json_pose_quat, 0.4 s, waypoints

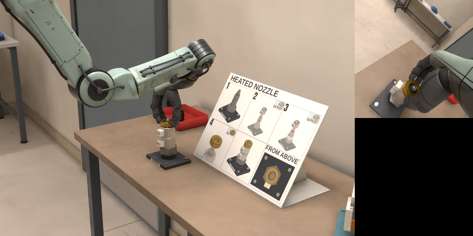R 584 -31 992, 0 0 -100, 8 100 0, 41, tips 19 26 149, 31 85 150, 8 86 149, -13 48 79. Camera -535 -1095 1561, 69 63 -34, 67 -74 -1
{"arm": {"position": [0.584, -0.031, 0.992], "rotation": [0.002, -0.042, -0.999, -0.001], "gripper": 0.041, "thumb": [0.019, 0.026, 0.149], "index": [0.031, 0.085, 0.150], "middle": [0.008, 0.086, 0.149], "ring": [-0.013, 0.048, 0.079]}}

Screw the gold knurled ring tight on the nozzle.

{"arm": {"position": [0.583, -0.030, 0.991], "rotation": [0.001, -0.372, -0.928, 0.002], "gripper": 0.023, "thumb": [0.022, 0.055, 0.141], "index": [0.029, 0.071, 0.146], "middle": [0.008, 0.071, 0.145], "ring": [-0.013, 0.048, 0.073]}}
